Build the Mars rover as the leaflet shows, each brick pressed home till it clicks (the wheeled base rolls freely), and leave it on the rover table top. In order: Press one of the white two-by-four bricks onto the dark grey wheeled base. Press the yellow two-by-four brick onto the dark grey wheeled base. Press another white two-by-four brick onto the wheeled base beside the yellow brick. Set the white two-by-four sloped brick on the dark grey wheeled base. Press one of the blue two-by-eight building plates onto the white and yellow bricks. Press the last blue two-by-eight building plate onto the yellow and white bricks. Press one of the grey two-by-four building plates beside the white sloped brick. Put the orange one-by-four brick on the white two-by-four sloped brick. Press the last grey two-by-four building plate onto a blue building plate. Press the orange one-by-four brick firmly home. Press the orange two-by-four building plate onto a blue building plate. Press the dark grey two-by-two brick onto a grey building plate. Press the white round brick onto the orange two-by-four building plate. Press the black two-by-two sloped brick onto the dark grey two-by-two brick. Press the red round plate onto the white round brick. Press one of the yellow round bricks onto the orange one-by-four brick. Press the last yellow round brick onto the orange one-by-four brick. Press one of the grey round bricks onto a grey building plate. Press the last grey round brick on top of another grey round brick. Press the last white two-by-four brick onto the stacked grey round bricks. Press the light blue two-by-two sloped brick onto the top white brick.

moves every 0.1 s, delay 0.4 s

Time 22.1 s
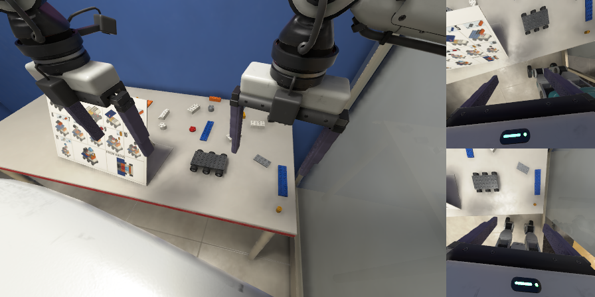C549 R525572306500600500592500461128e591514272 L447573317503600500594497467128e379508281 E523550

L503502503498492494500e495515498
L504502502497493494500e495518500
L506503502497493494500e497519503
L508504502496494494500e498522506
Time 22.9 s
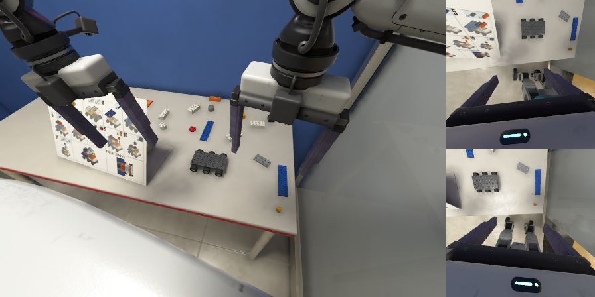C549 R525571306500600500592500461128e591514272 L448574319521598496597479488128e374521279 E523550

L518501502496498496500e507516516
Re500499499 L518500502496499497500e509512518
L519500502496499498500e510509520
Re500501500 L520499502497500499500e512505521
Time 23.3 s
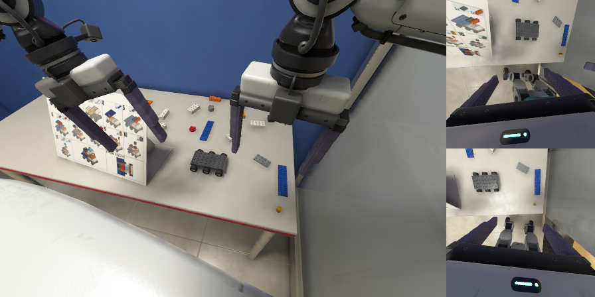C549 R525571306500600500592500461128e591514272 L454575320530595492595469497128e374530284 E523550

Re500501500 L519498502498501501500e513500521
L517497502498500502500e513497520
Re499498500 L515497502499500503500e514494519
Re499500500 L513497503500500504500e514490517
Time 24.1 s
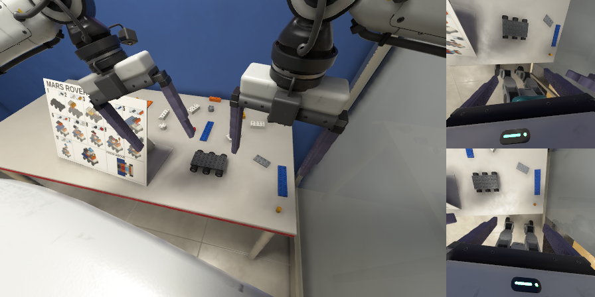C549 R525572306500600500592500461128e591514272 L469575322532593484595468502128e384536300 E523550

L502494506503498507500e511479507
L500494507503498507500e511480506
L499494508504497507500e510480504
L498494507504497507500e507482502
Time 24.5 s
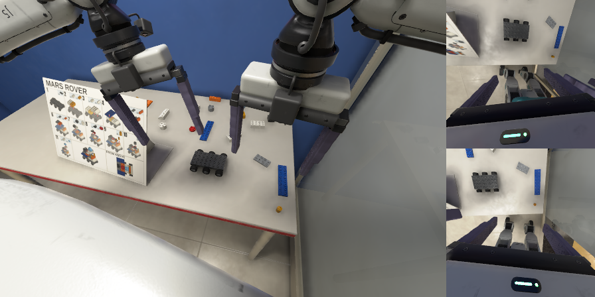C549 R525571306500600500592500461128e591513272 L473573324523596485597477502128e390529307 E523550

L497494507504496506500e507483501
L496494507504496506500e506484500
R500500500 L495495507503497505500e505486499
L496495506503498504500e504488498
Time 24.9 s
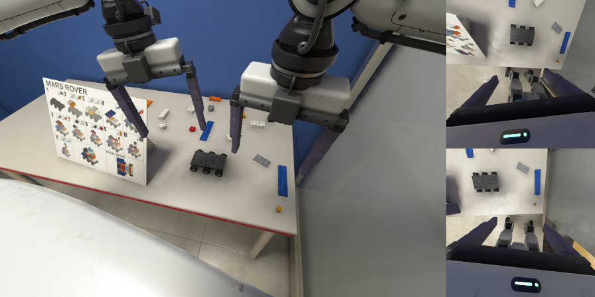C549 R525571306500600500592500461128e591514272 L474571327513599491599488505128e395520310 E523550

L497495504503498503500e503489498
L497496503502498503500e503492499
L497498503501498502500e502495499
hold
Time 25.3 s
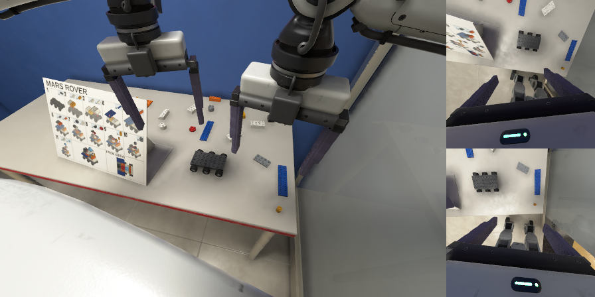C549 R525572306500600500592500461128e591514272 L472568330504600497599496510128e398513310 E523550

hold
hold
B495500500
B484500500
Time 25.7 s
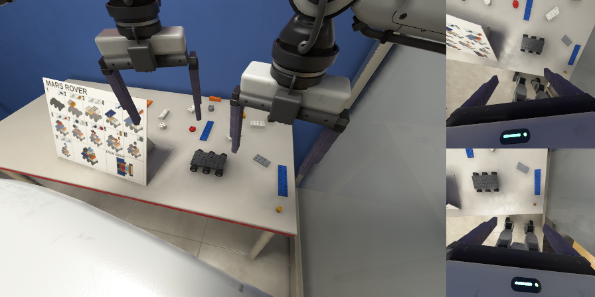C549 R525571306500600500592500461128e591513272 L470566331500600500599500513128e399509309 E523550

B468500500
B454500500
L499498497 B446500500
B444500500
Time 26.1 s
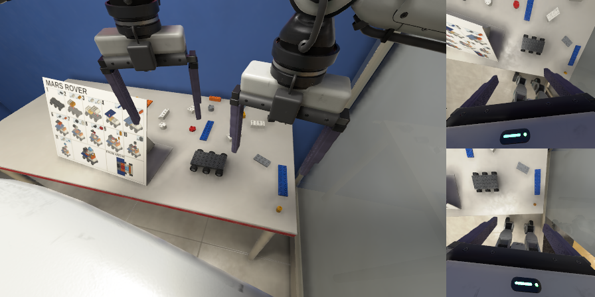C549 R525571306500600500592500461128e591513271 L470566331500600499599500513128e399509309 E523550

B447500500
B455500500
B468500500
B484500500
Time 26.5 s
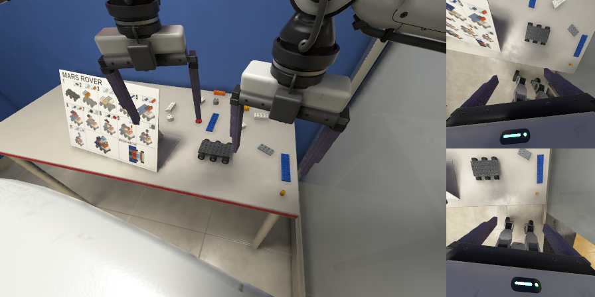C549 R525571306500600500592500461128e591513272 L470566331500600500599500513128e399509309 E523550

B497500502
B502500509
B502500519
B500500529
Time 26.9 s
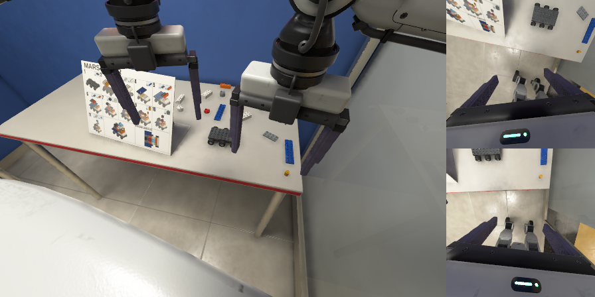C549 R525571306500600501592500461128e591513272 L471566331500600500599500513128e400509310 E523550

L498500499 B499500537
R499500500 B499500545
B499500553
B500500561
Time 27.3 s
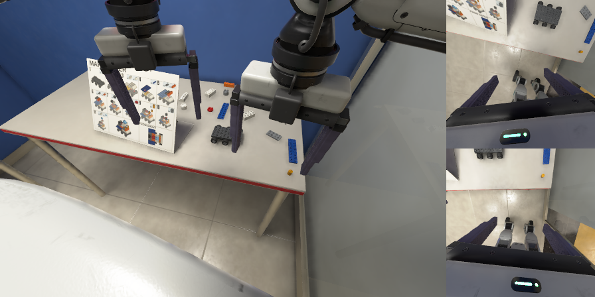C549 R525571306500600500592500461128e591513271 L470566331500600500599500513128e399509309 E523550

R499500500 B500500567
L499500500 B500500571
B500500575
B500500578
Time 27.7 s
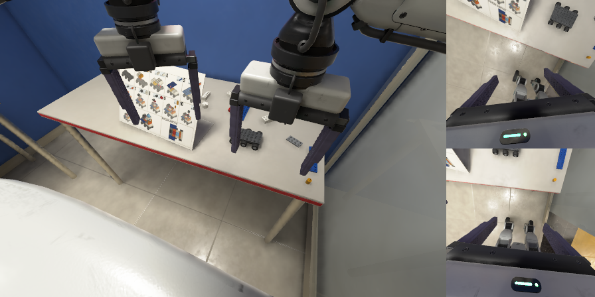C549 R525571306500600500592500461128e591513271 L470566331500600500599500513128e399509309 E523550

B500500580
B500500581
B500500581
B500500579
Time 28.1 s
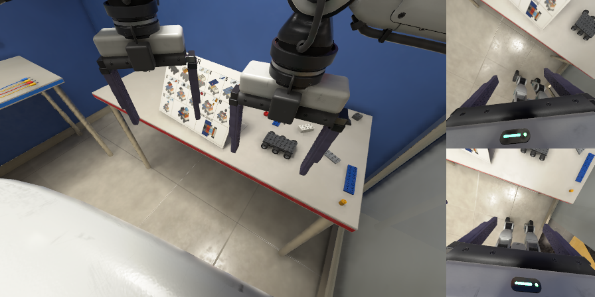C549 R525571306500600500592500461128e591513272 L470566331500600500599500513128e399509309 E523550

B500500576
B500500572
B500500567
B500500561
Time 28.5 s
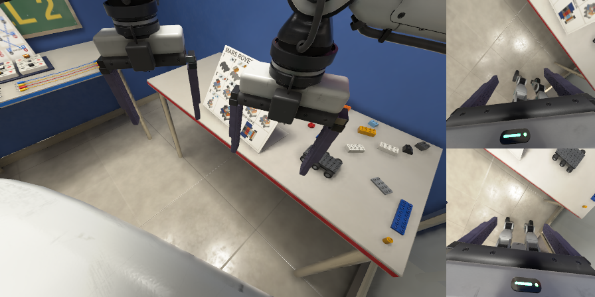C549 R525571306500600500592500461128e591513272 L470566331500600500599500513128e399509309 E523550

B500500554
B500500547
L501500500 B500500539
B500500530
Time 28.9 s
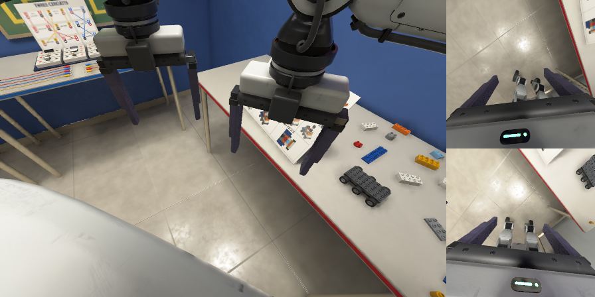C549 R525571306500600500592500461128e591513272 L470566331501600500599500513128e399509309 E523550

R501500500 B500500521
L501500500 B500500512
R501500500 B502500503
L501499500 B509500495
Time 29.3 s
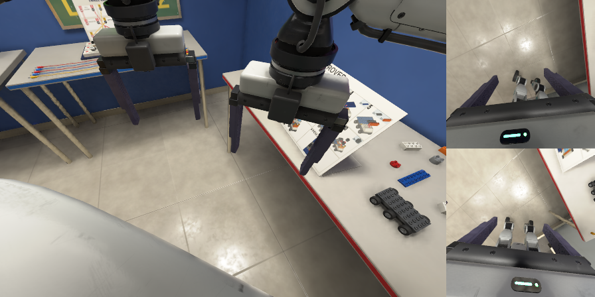C549 R525571306500600500592500461128e591513272 L470566331500600500599500513128e399509309 E523550

B520500489
B531500484
B541499480
L501501501 B549499476
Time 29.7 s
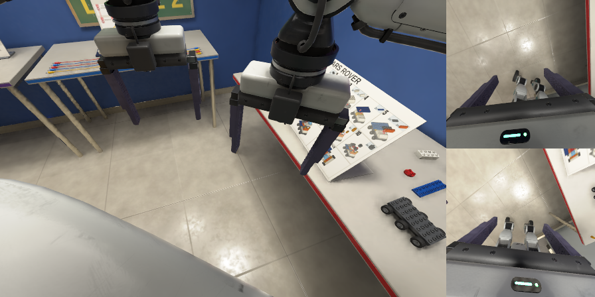C549 R525571306500600500592500461128e591513272 L470566331500600500599500513128e399509309 E523550

R501500500 B556499472
L501501501 B561498468
B564498467
B566498466
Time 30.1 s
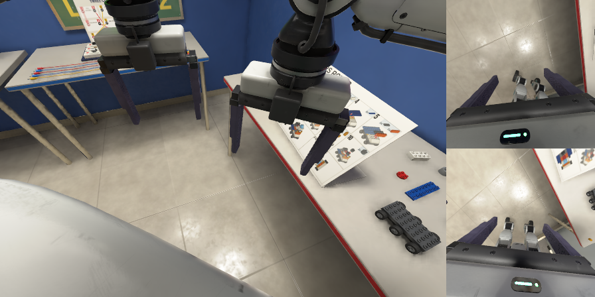C549 R525571306500600500592500461128e591513272 L470566331500600500599500513128e399509309 E523550

B566498466
B563498467
B559498469
R500500499 B554498472
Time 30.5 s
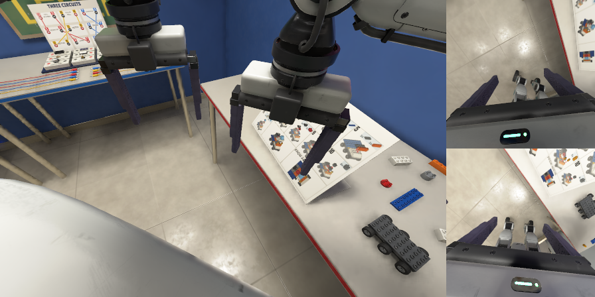C549 R525571306500600500592500461128e591513271 L471566331500600500599500513128e399509309 E523550

B547499476
B538500481
B528500486
B517500491
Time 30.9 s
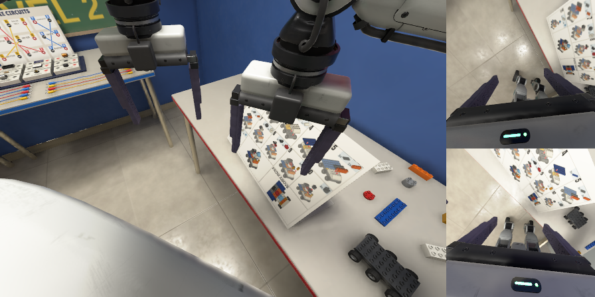C549 R525571306500600500592500461128e591513271 L470566331500600499599500513128e399509309 E523550

B507500496
hold
hold
hold
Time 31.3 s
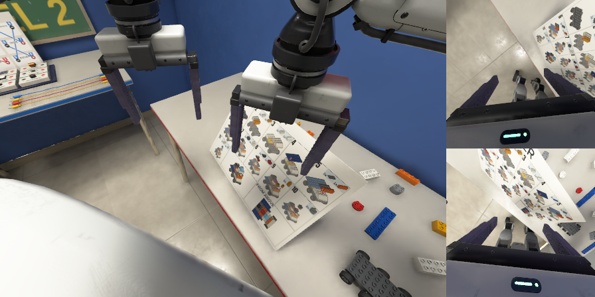C550 R525571306500600500592500461128e591513271 L470566331500600499599500513128e399509309 E523550

hold
E498500
E481499
E452497
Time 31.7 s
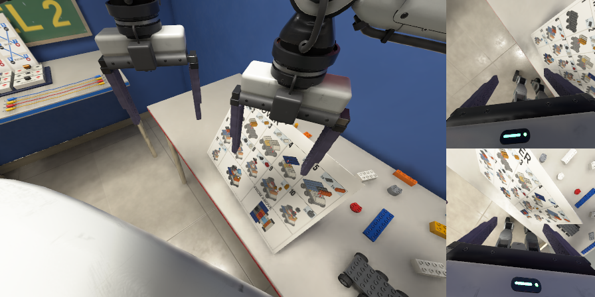C549 R525571306500600500592500461128e591513272 L471566331500600500599500513128e399509310 E523550

E418494
E394492
E386492
E399493
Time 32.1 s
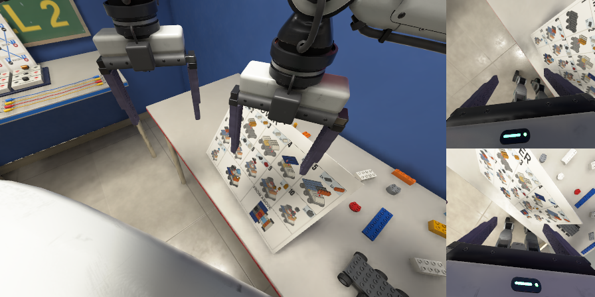C549 R524571306500600500593500463128e590513273 L469566331500600500599500515128e398509307 E522550

E429495
hold
hold
hold
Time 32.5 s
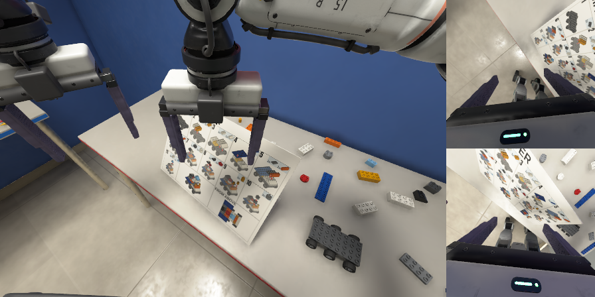C548 R494572309500600500600500502128e568514304 L434567310500600500586500552128e377510261 E499548

hold
hold
hold
R502499501500500500460
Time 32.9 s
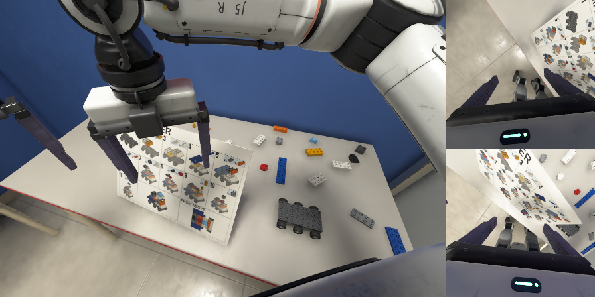C547 R476572304500600500597500526128e550514317 L417567291500600500571500571128e375510230 E485547

R512496504500501500460
R524493509500502500460
R535491514500503500500
R542491516500503500500
R546492518500503499474
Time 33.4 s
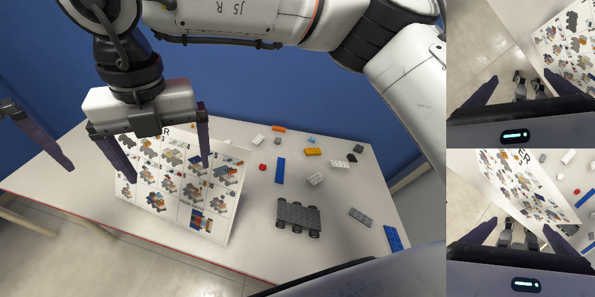C547 R477572304500600500597500526128e550514317 L417567290500600500570500571128e375510229 E485547

R548493519499503499500
R549494519499503499500
R550496519500504499500e546502489
R549497518500504499500e545501486
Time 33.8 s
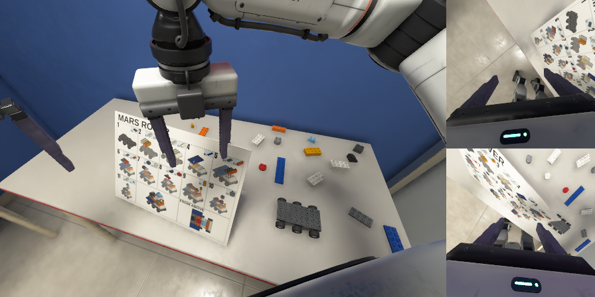C547 R492568311499600501598501522088e564514318 L417567290500600500570500571128e375510229 E485547

R549497518500503499500e543498482
R549497519500503499500e541500480
R549498519500504499500e537504480
R549499519500504499500
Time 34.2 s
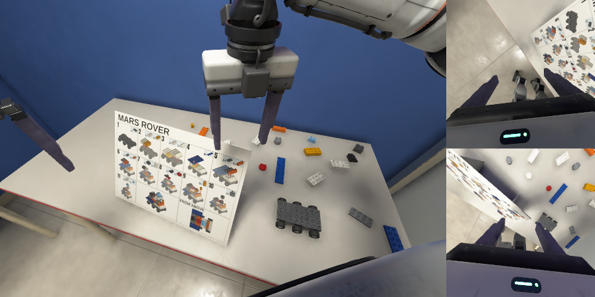C547 R514566319499600500599501517085e585516316 L417567290501600500570500571128e375510229 E485547

R549500519500504499500
R548501519500503500500
R548502520500503500500
R548506519500504499500
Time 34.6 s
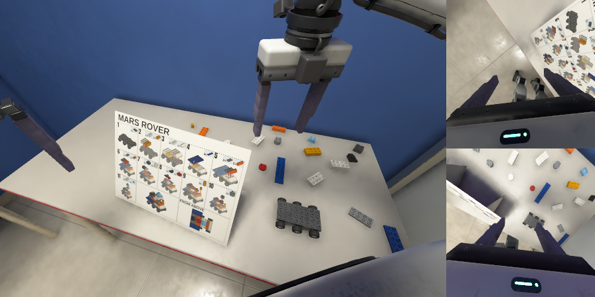C547 R535565327500600500599500511085e603517307 L417567290501600500570500571128e375510229 E485547

R548510519501504499500
R547514518501504499500
R546518518500503499500
R544523517500503499500
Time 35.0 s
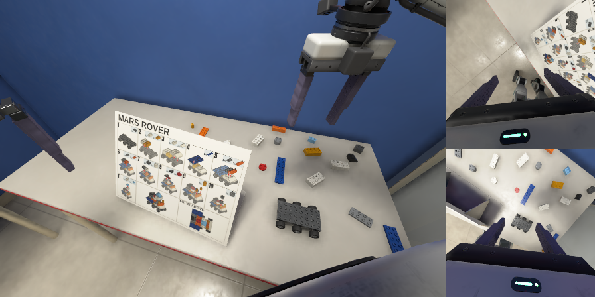C547 R557565336499600499600501507085e616522299 L417567290500600500570500571128e374510229 E485547

R542527517501504499500
R540530516501504499500
R537533514501504499500e508504487
R534537513500503500500e507506490
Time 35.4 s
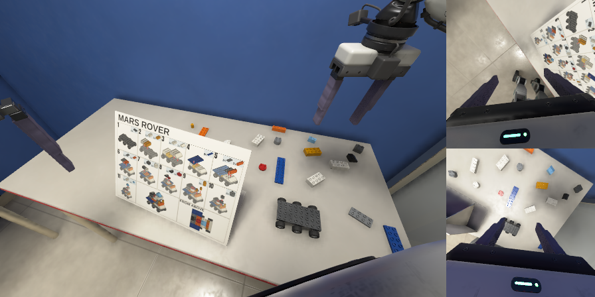C547 R577572344499600499600501501085e623528291 L417567290500600500570500571128e374510229 E485547

R532538513501503500500
R530542512501504499500
R528543511501504499500
R525545510500503500500
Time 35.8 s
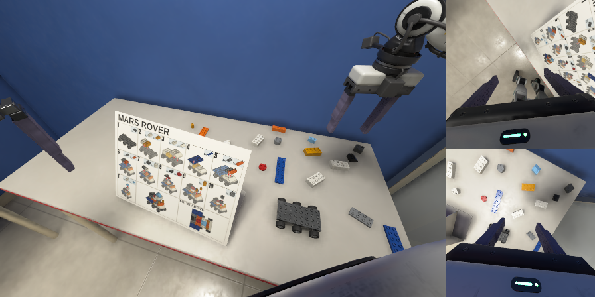C547 R594586350500600500600500496085e628531285 L417567290500600500570500571128e374510229 E485547

R523545509501503500500
R520545508501504500500
R518544508501504500500
R514538506
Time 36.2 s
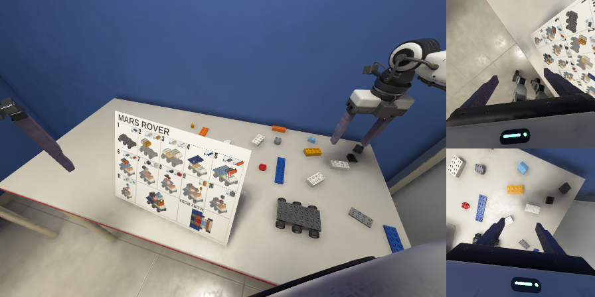C547 R607605355500600499600500490085e629535284 L417567290500600500570500571128e375510229 E485547

R511530504501502499500
R505516503
R501505501
R500500500500500500500
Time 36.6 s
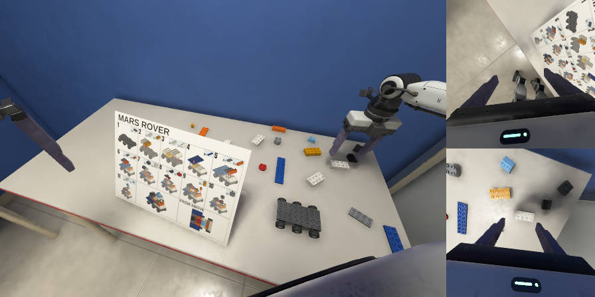C547 R616624358499600499599500485085e627539286 L417567290500600500570500571128e375510229 E485547

hold
hold
hold
R501507501
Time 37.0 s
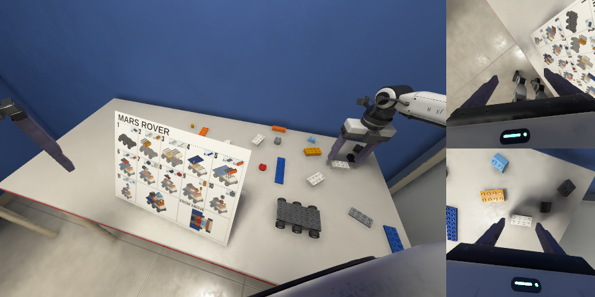C547 R618630359500600500599500484085e626541288 L417567290500600500570500571128e375510229 E485547

R502514501
R501516501
R500514500
R500513500
R500511500
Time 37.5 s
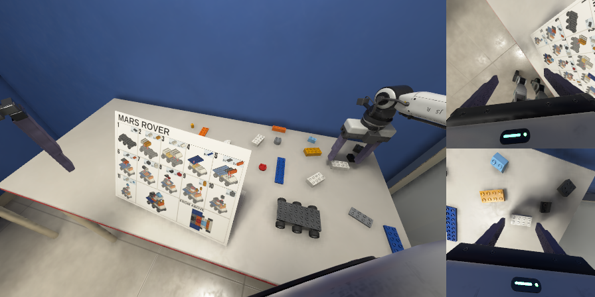C547 R618631360500600500599500484085e626542288 L417567290500600500570500571128e375510229 E485547

R500507500
hold
hold
R500499500500500500460
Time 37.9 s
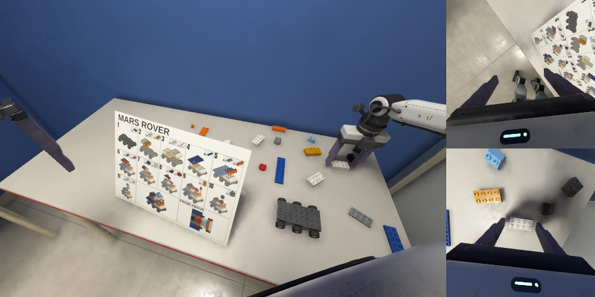C547 R618638360500600500599500484085e624544290 L417567290500600500570500571128e375510229 E485547

R500499500500500500460
R500500500500500500460
R500500500500500500460
R500500500500500500460
R500500500500500500490
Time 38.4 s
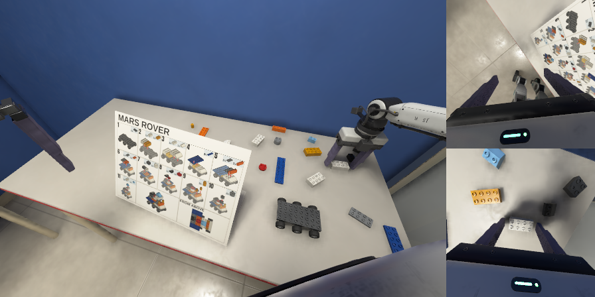C547 R618640360500600500599500484085e624544290 L417567290500600500570500571128e375510229 E485547

R500499500500500500490
R500493500500500500490
R500486500
R500483500
R500484500
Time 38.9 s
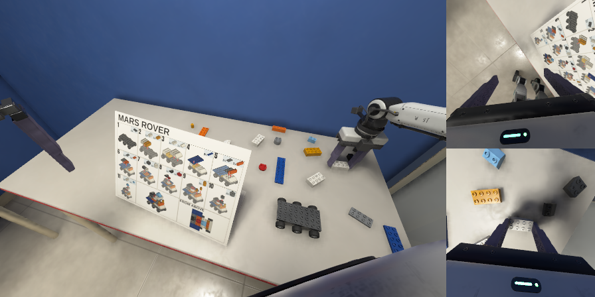C547 R618639360500600500599500484062e624544290 L417567290500600500570500571128e375510229 E485547

R500490500
R500497500
hold
hold
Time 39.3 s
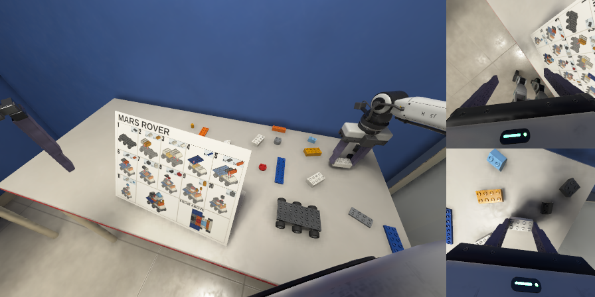C547 R618634360500600500599500484062e625543289 L417567290500600500570500571128e375510229 E485547

hold
hold
R489497492500508500500
R477495483500517500500
R467493477500523500500
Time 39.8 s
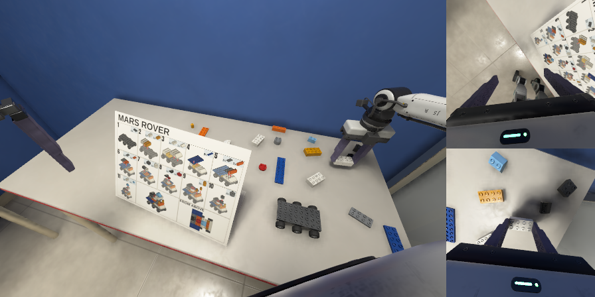C547 R618632360500600500599500484062e625542288 L417567290500600500570500571128e375510229 E485547

R460494473500527501500
R457496470499530501500
R456497468499531501500
R455498468499532500500
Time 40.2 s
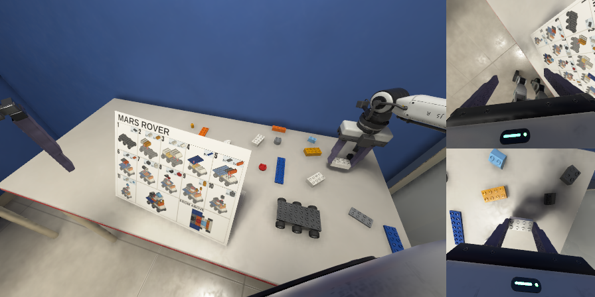C547 R612631355501600500595500468062e627541286 L417567290500600500570500571128e375510229 E485547

R455499468499532500500e501497501
R455500468499532501500
R455500469500532501500
R455501468499532501500
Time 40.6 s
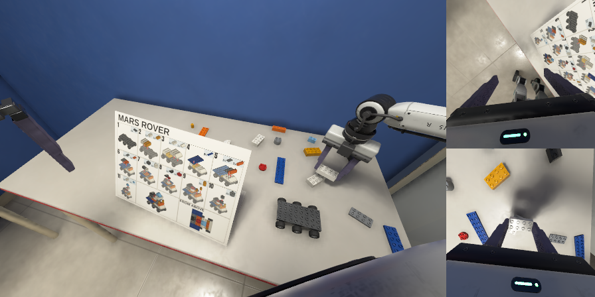C547 R593629342500600501571500430062e631540280 L417567290500600500570500571128e375510229 E485547

R455500469499532501500
R456500469499531500500
R459500471500529500500
R465500475500526501500e484503520
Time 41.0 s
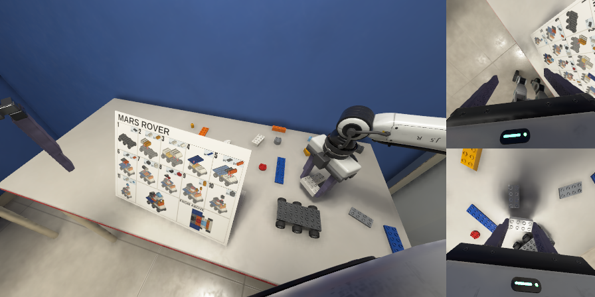C547 R573628328501600500531500405062e630540282 L417567290500600500570500571128e375510229 E485547

R472500480500521501500e486503517
R484500489500512500500
hold
hold
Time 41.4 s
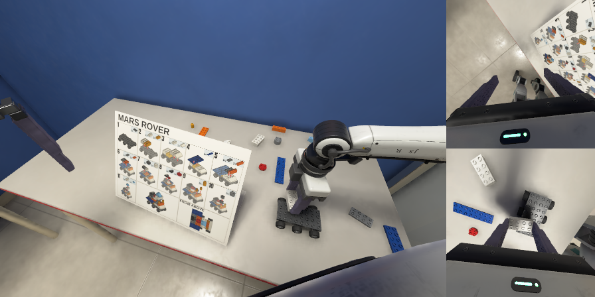C547 R555629315500600500487500401062e624543290 L417567290500600500570500571128e375510229 E485547

hold
hold
R501503500
R501506501
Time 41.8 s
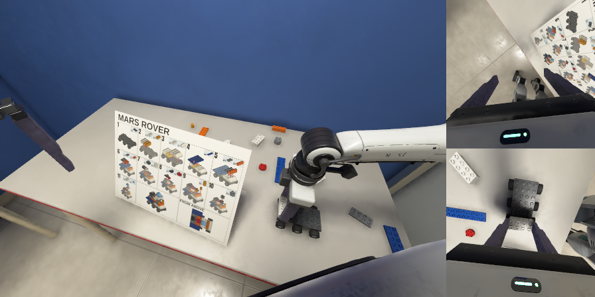C547 R549628311500600500472500404062e620544295 L417567290500600500570500571128e375510229 E485547

R501506501
R500505500
hold
hold
